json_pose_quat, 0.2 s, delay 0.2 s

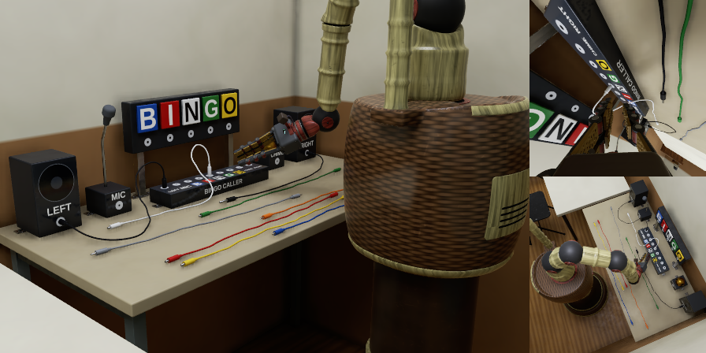R 647 35 892, 61 66 -45, -76 32 -57, 20. Base. Camera -696 1089 1308, 73 -62 -27, -65 -76 0
{"arm": {"position": [0.647, 0.035, 0.892], "rotation": [0.526, -0.581, 0.620, 0.036], "gripper": 0.020}, "base": [0.000, 0.000, 0.000]}

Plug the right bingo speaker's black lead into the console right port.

{"arm": {"position": [0.624, 0.035, 0.906], "rotation": [0.405, -0.832, 0.377, -0.034]}}
